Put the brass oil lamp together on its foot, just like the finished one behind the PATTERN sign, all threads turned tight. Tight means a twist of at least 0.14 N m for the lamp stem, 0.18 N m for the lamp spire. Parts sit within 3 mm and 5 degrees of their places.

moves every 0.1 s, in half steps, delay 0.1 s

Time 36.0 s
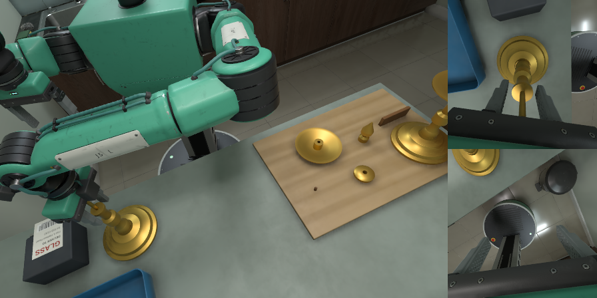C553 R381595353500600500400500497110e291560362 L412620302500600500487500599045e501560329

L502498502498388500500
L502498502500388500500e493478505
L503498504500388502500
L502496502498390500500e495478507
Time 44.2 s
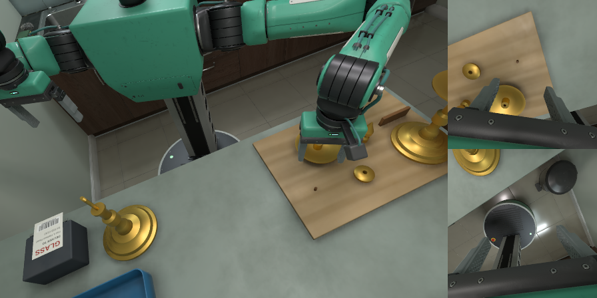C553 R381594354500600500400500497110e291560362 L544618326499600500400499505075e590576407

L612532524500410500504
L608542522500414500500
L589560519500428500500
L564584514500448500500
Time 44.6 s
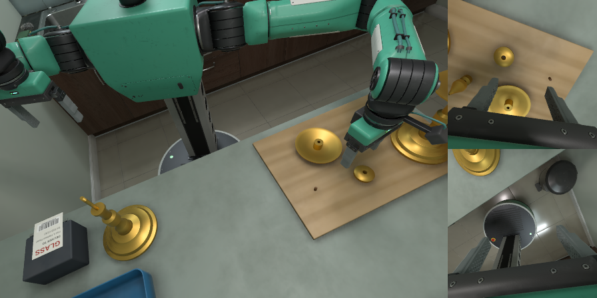C553 R381594354500600500400500497110e291560362 L569626331499600500419499441079e592583421

L538588509500468498500
L517574506500486498500
L502546502
L498518500
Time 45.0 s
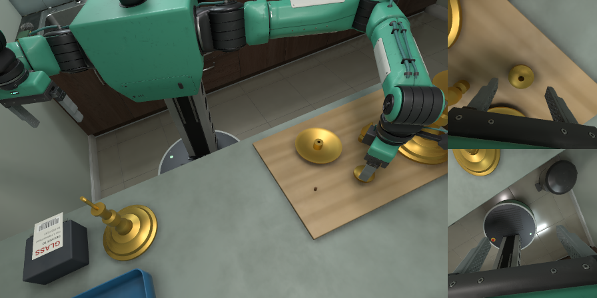C553 R382594353500600500400500497110e291560362 L579644333500600500438500422079e592586425

hold
L496496503
hold
L498508502
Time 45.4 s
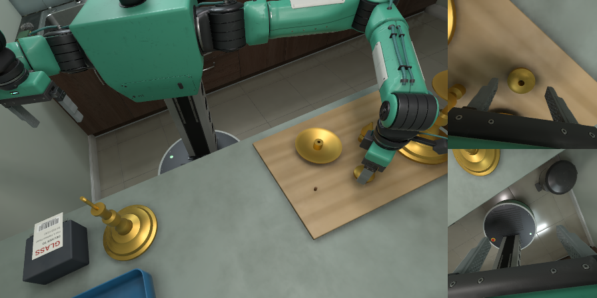C553 R381594353500600500400500497110e291560362 L579647333500600500438500422079e592586425

L501526504
L501534504
L501532504
L498522502500498500460
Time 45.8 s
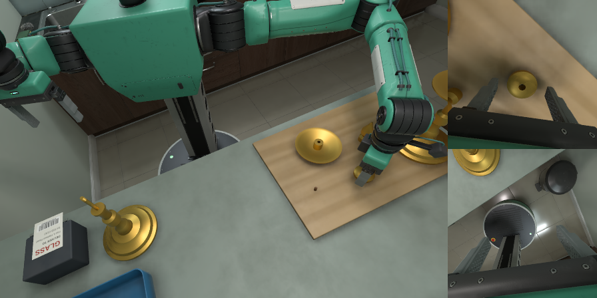C553 R381594353500600500400500497110e291560362 L579650333500600500438500422079e592586425

L498508502500498500460
L498500502500500500460
L498496502498500500460
L498496502498500500490
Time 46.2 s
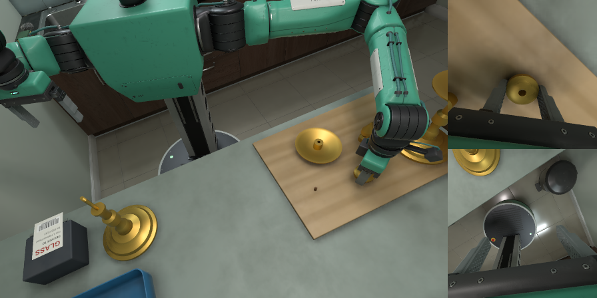C553 R381594353500600500400500497110e291560362 L579655333500600500438500422050e592586425

L498496502500500500490
L498484500500500500490
L498460500
L496434501
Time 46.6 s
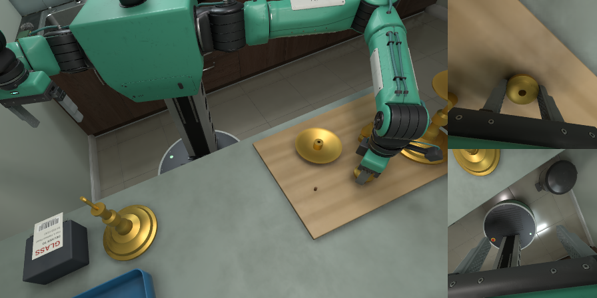C553 R382594353500600500400500497110e291560362 L579654333500600500438500421050e592586425

L490414501
L471404498
L446404491
L422418486
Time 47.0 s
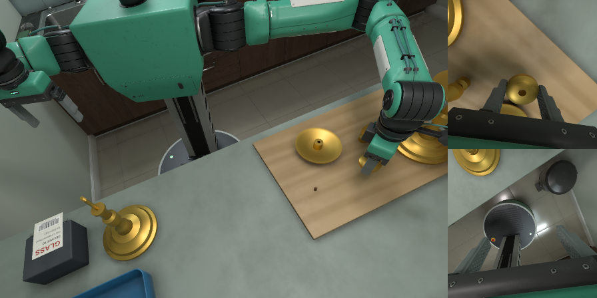C553 R382594354500600500400500497110e291560362 L578640333499600499438499421050e592585426

Re500504498 L401438483e497474446
L393454482
L389460480
L385468481502500500500
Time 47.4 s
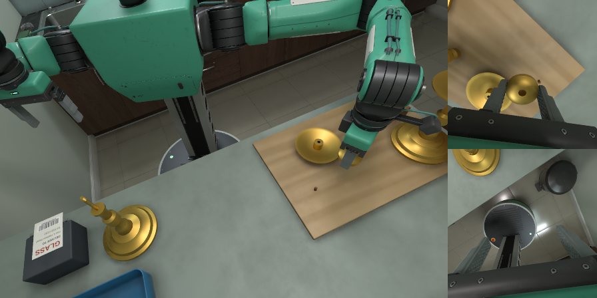C553 R381595353500600501400500497110e291560362 L557624329500600499438499421050e591581416

L387468481e481456420
L387468481
L387468481
L386468479
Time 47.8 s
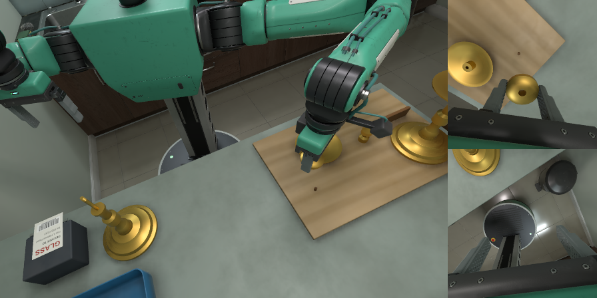C553 R381595353500600501400500497110e291560362 L533617324500600500438500421050e588572400

L386468479
L386468479e450454412
L386468479e442452413
L386466479498500500500e434452414
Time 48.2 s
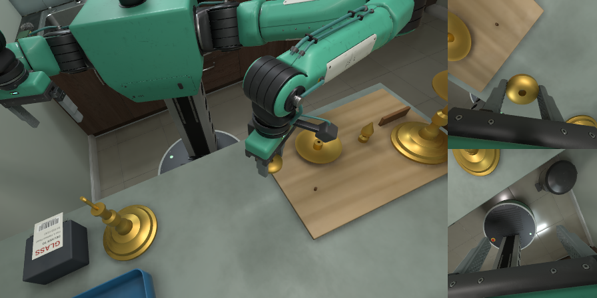C553 R381595353500600500400500497110e291560362 L508611320500600500438500422050e579563381

L387468481
L389468480
L388468478
L388468478500500500500e412462429
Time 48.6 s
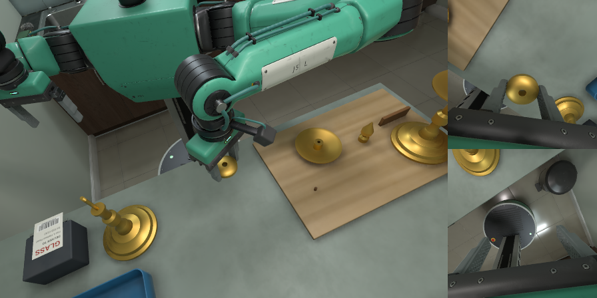C553 R381594353500600500400500497110e291560362 L487605316500600500438500422050e564554364

L388468478e407462436
L388468478e404466442
L389468480e400472446
L389468480e397476451
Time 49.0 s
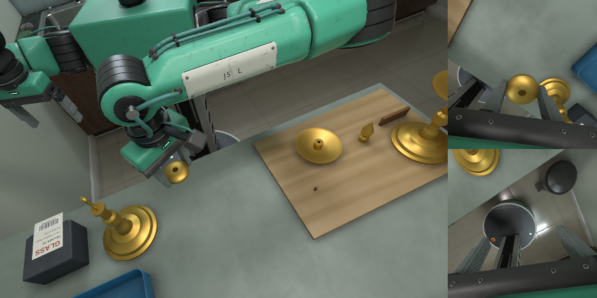C553 R381595353500600500400500497110e291560362 L459598310500600500438501422050e544546350

L388468478e396480457
L388468478498500500500e392482464
L390468478e391484470
L392478480e392492474
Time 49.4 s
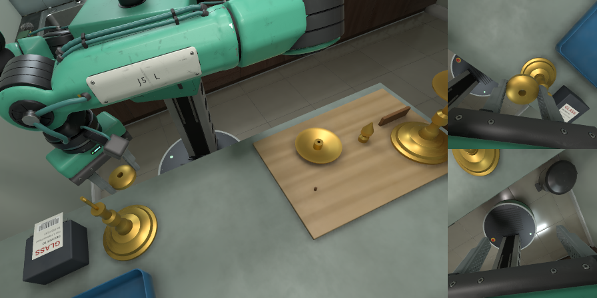C553 R381595353500600500400500497110e291560362 L438593306500600501438501422050e521541341

L394496480e394504478
L421520484e421516482
L463538493e462522485
L494536499e492520489
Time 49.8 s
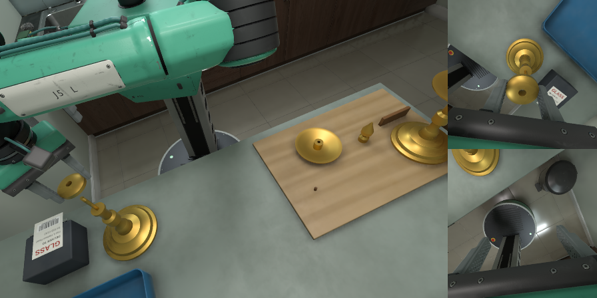C553 R381595353500600500400500497110e291560362 L413592302501600501438501422050e500541337

L504516501
L504502501
hold
hold
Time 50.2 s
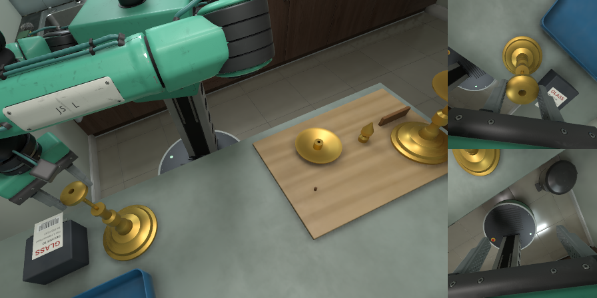C553 R381595353500600500400500497110e291560362 L411597301500600500438500422050e499543335

hold
hold
L504498501
hold
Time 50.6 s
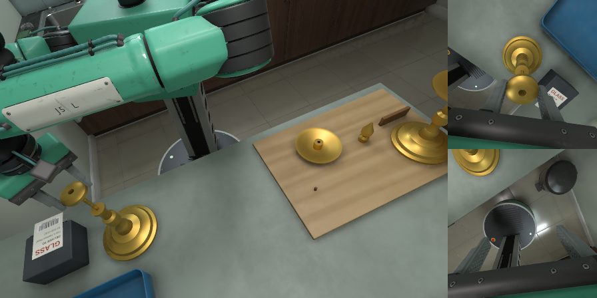C553 R381595353500600500400500497110e291560362 L411597301500600500438500422050e499543335

L503498504
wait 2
L503500504
L503506506
L504510503
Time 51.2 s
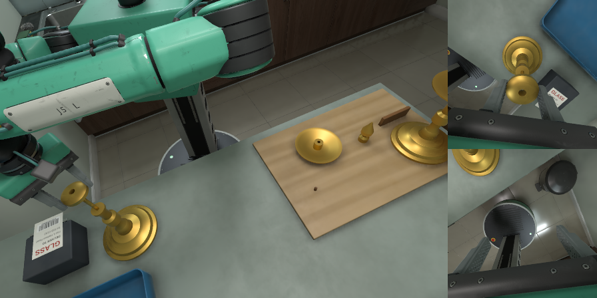C553 R381595353500600500400500497110e291560362 L411597302500600500438500422050e499543335

L504510501
L502512502
L501516504
L503530504
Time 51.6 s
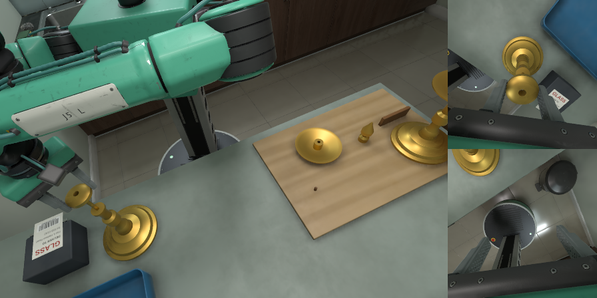C553 R381595353500600500400500497110e291560362 L412600302500600500438500422050e499545335

L503544504
L503550504e501526490
L503548504e499520492
L503534504
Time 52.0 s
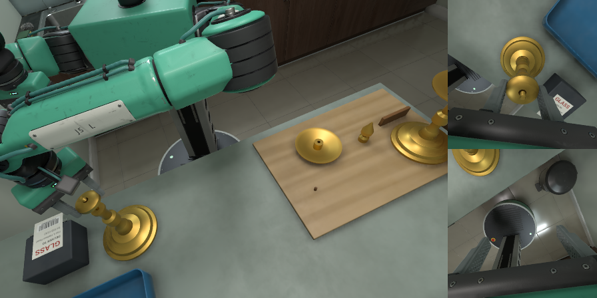C553 R381595353500600501400500497110e291560362 L412609302500600500438500422050e500549333

L503520504
hold
L503500504
hold
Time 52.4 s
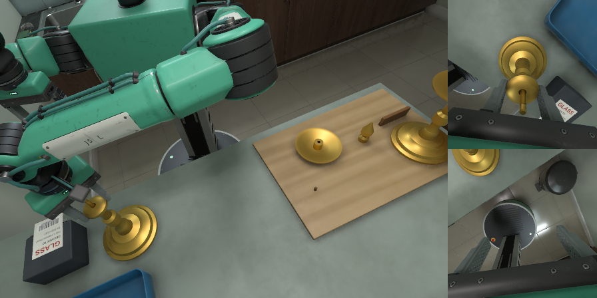C553 R381595353500600500400500497110e291560362 L412615302500600500438500422050e500551332

hold
L503500504500500500519
hold
hold
hold
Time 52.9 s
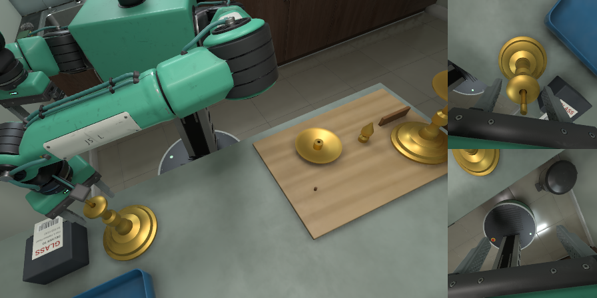C553 R381595354500600500400500497110e291560362 L412615302500600499438500422068e500551332

L502484502
L502460502
L502440502
L503428504
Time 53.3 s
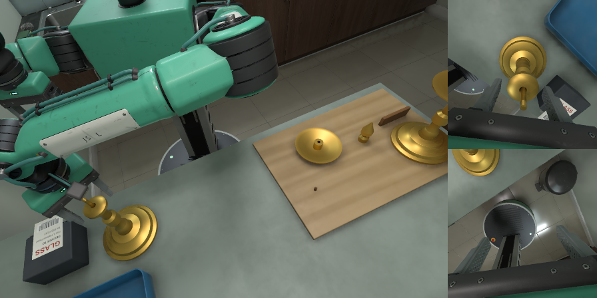C553 R381595353500600501400500497110e291560362 L412611302500600500438500421068e500549333

L517426510e510468515
L543424519e535462522
L573446531500500500497e568474523
L596482542e594492524
